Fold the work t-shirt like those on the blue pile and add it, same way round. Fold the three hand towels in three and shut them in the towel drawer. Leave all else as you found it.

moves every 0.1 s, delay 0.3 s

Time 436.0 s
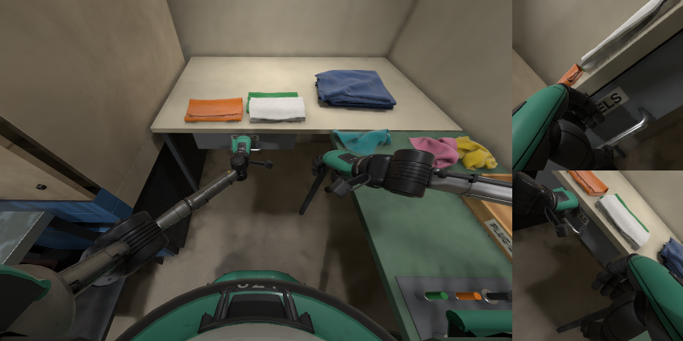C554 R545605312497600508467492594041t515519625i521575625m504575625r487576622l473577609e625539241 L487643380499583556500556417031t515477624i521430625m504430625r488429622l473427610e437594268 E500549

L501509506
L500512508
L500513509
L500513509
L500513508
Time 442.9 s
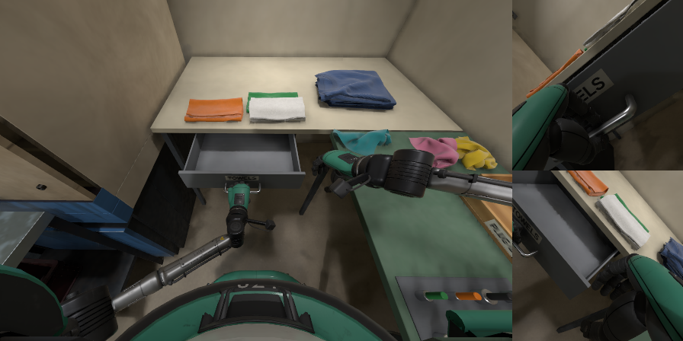C554 R545605312497600507467492594041t515519625i521575625m504575625r487576622l473577609e625539241 L487655330499583556500556417000t515461624i521448626m504449624r487447622l472444609e420604235 E500549

hold
hold
L501500495
L501500491
L502500487
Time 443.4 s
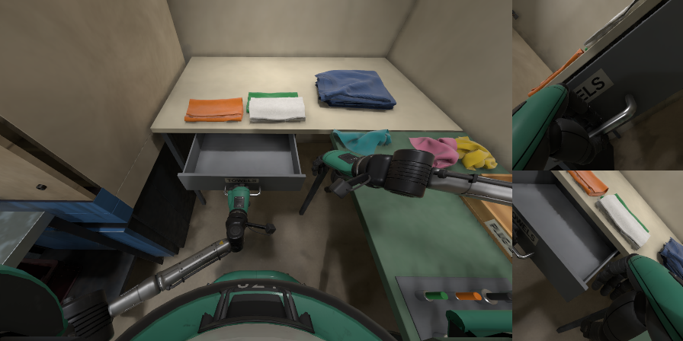C554 R545605312497600507467492594041t515519625i521575625m504575625r487576622l473577609e625539241 L487655328500583556500556417000t515461624i521449625m504449624r487447622l472443609e420604233 E500549

L502499485t501492498
L501499485
L501500485e495499495
L501500485
L501500486
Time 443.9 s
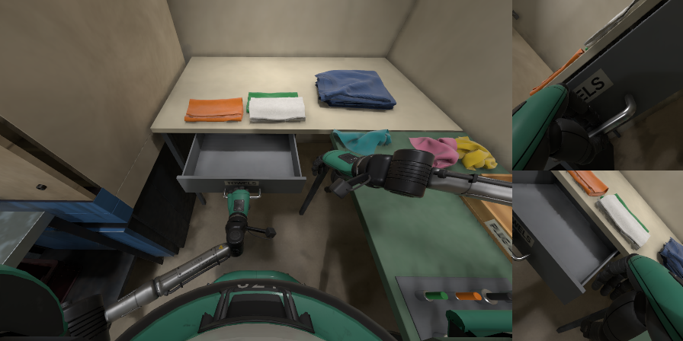C554 R545605312497600507467492594041t515519625i521575625m504575625r487576622l473577609e625539241 L487655324499583556500556417000t515461624i520449625m504449624r487447622l471443609e419604231 E500549

L502500487
L502500490
L502500493
hold
hold
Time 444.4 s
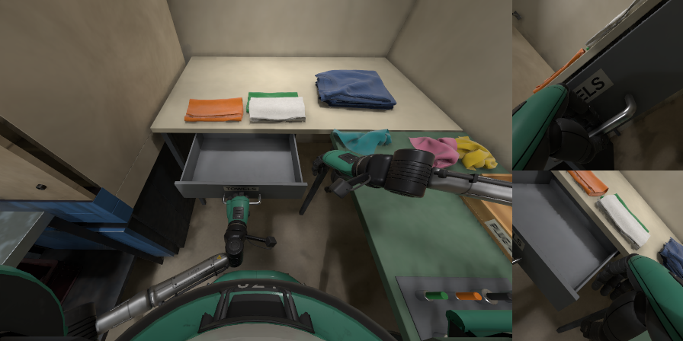C554 R545605312497600508467492594041t515519625i521575625m504575625r487576622l473577609e625539241 L487655318499583556500556417000t515461624i520449625m504449624r487447622l471443609e417603228 E500549

hold
Lt501496499i500504499l501501500
Lt501500500i500501500r500501500l501500500
Lt500501500i500499500m500499500r500499500l500499500
Lt500502500i500499499m500498500r500498500l500498500
L501500499t500502500i500498500m500497500r500497500l500498500
Lt500503500i500498500m500497500r500497500l500498500
Lt500508500i500490499m500491501r500492499l500492499
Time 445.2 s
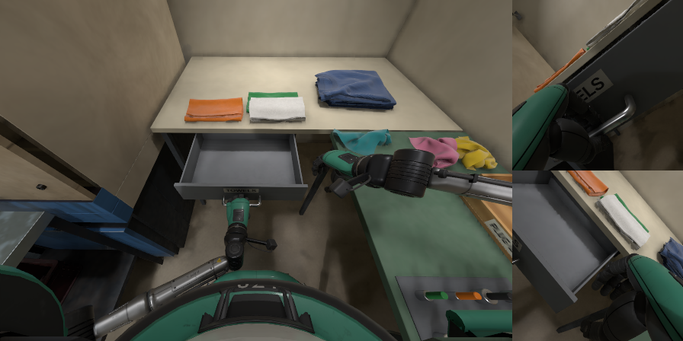C554 R545605312497600508467492594041t515519625i521575625m504575625r487576622l473577609e625539241 L487655316500583556500556417000t515462624i521447626m504448624r487446622l471442610e417603228 E500549

Lt500514500i500483500m500487501r500487500l501489500
Li500486500m500487501r500489500l500491500
Lt500507500m500491501r500491500l501493500
hold
Lm500496501
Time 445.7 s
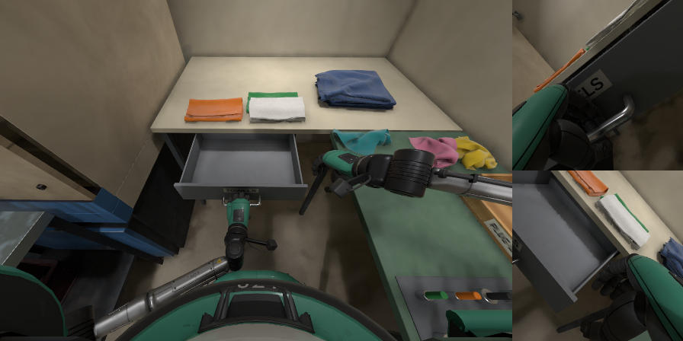C554 R545605312497600508467492594041t515519625i521575625m504575625r487576622l473577609e625539241 L487655316500583556500556417023t515473624i521433625m504436624r487434622l472431609e417603228 E500549

Lm500495501
Lm499495501
Lm499495501
Lm499494501
hold
Lm500494501
Lm500494501
L499495498499500500500
L500489493498500500500m500493501
R500500501 L500478489495500500500
R500500503 L500467488491501500500m500501500
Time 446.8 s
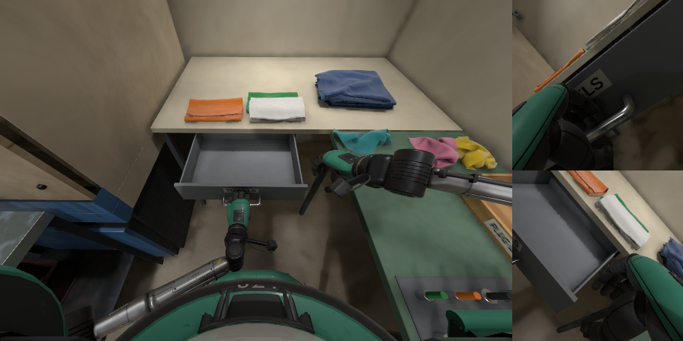C554 R545605312497600508467492594041t515519625i521575625m504575625r487576622l473577609e625539241 L487655316500583556500556417032t515477624i521429625m504431625r487428621l472427609e417603228 E500549

R501499509 L500458491488502501500m500504499e487494501
R502499517 L501455496486503501500e490495509
R503499524501500500500 L502455502487504501500e495497515
R504500527502501501500 L503456508489506500500m500501500e499499520
R503500528503502501500t500499500r500501500l500501500 L503459515491506501500t500501500i500498500m500499500r500499500l500499500e502500526
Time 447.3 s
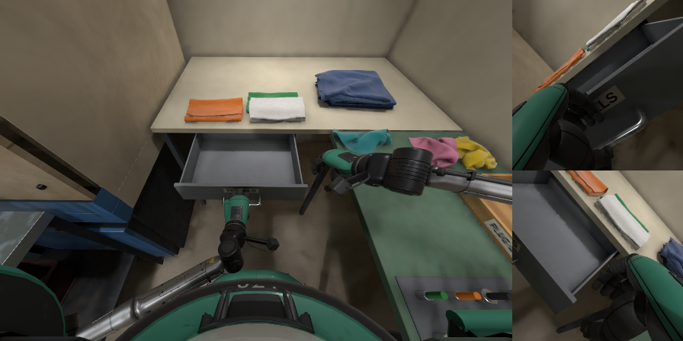C554 R545605314497600508467492594041t515519625i521575625m504575625r487576622l473577609e625539242 L487642311500589547499547411035t515477624i521429625m504426626r487428621l472427609e412601225 E500549

R503500529504502501500 L502463524493506501500m500499500
R502499531504502501500t500498500i500501500m500501500r500501500l500502500 L502468532494505500500t500503500i500498500m500498500r500498500l500497500
R502500532504503501500 L503474537495505500500l500498500
R501500533504503501500i500502500m500502500r500501500 L504478540497505500500t500503500i500498500m500498500r500497500l500497500
R501501534504502501500m500501500 L504482541498505500500
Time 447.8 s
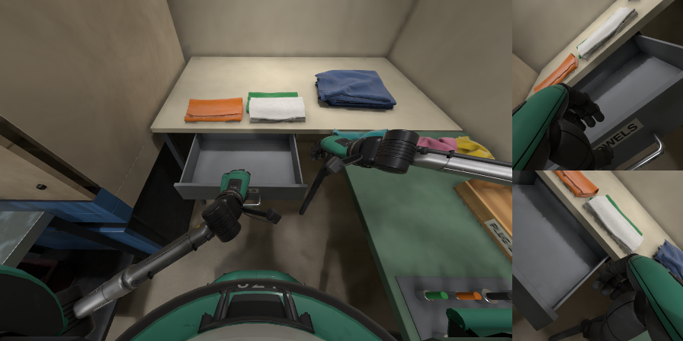C554 R546605327497599511469488594042t515518625i521575625m504575625r487576622l473578609e623539249 L489621316502596529490529405035t515478624i521428625m504428625r487427621l472426609e412600237 E500549

R501501533503502501500t500499500m500501500r500502500l500501500 L505485542499504500500t501503500i500497500m500497500r500497500l500497500
R500502532503503501500i500501500m500501500 L505488543500504500500
R500503531503503501500t500498500i500501500l500502500e490502519 L506491544500503500500t500503500i500497500m500497500r500498500l500498500e512488531
R500504529503502501500i500501500m500501500e489501518 L506493545500503500500t500502500
R501502525503502501500t501498500i500502500m500501500r500501500 L505495540500503500500t500503500i500497500m500498500r500497500l500497500
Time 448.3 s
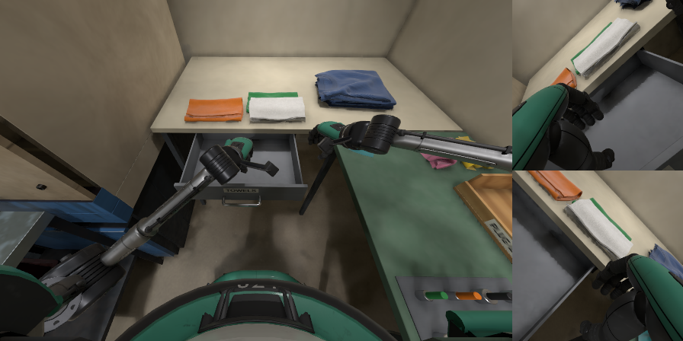C554 R547606344495598517473483595045t515517625i521577625m504577625r487577622l473580609e619541258 L491611336504597523482523404042t515482624i521425625m504425625r487424621l472422609e419598254 E500549

R501502519502502500500m500501500 L504498531500502500500t500502500i500498500r500498500l500498500
R500501511i500501500 L503500519
hold
hold
R500499500 L499500499
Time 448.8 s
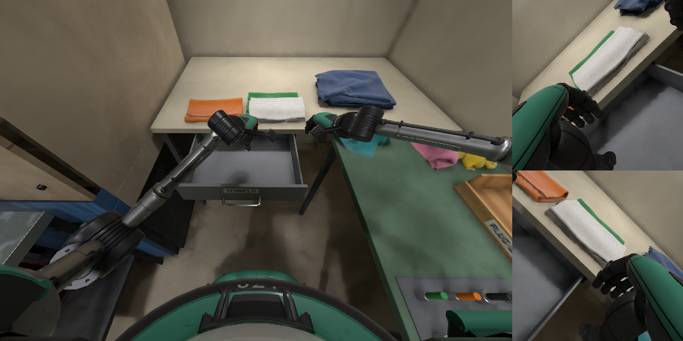C554 R547608358495598521477479595049t515515625i521579625m504579625r487579622l473581609e614543266 L493608357505598521477522405049t515485624i521421625m504421625r487421621l472418609e425592268 E500549

hold
hold
hold
hold
B503500500
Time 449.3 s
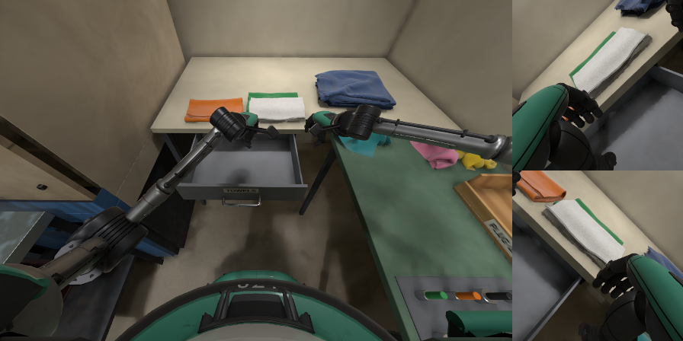C554 R547608360495598521477478595050t515515625i521579625m504579625r487579622l473581609e613543267 L494608359505597522477522405050t515486624i521421625m504421625r487420621l472418609e426591269 E500549

B509499500
B516499500
B523499501
B529499501
B534498501
B537497500
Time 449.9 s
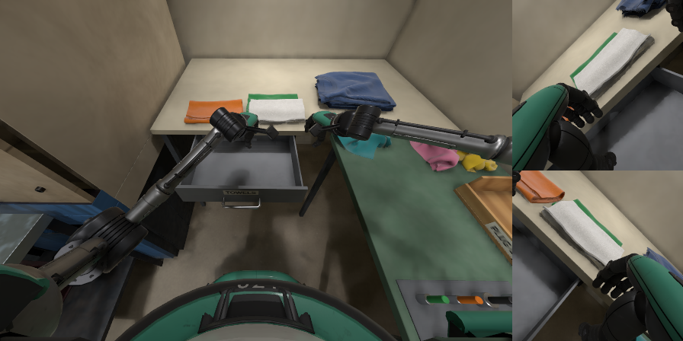C554 R547607360495597522477478595050t515515625i521579625m504579625r487579622l473581609e613543268 L494608359505597522477523405050t515486624i521421625m504421625r487420621l472418609e426591270 E500549

B539497500
B540498501
B540498501
B539498501
B537498501
